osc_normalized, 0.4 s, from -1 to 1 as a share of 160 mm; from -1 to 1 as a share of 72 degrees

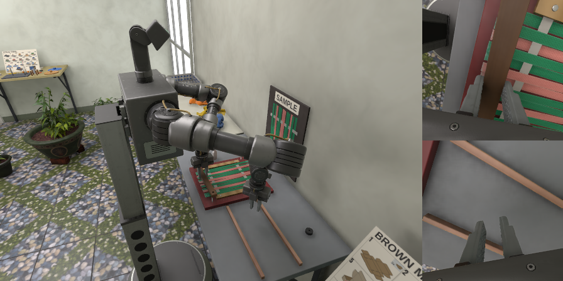R 400 -311 92, 0 0 -100, 60 -80 0, 21. L 274 16 79, 0 0 -100, 100 -2 0, 27. Base. Camera -61 -970 908, 32 80 -51, 92 -38 -3

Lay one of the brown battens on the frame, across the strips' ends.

[0.018, -0.018, -0.001, 0.000, 0.001, -0.002, 0.61, 0.008, -0.018, -0.009, -0.001, -0.003, -0.030, 0.68, 0.000, 0.000, 0.000]
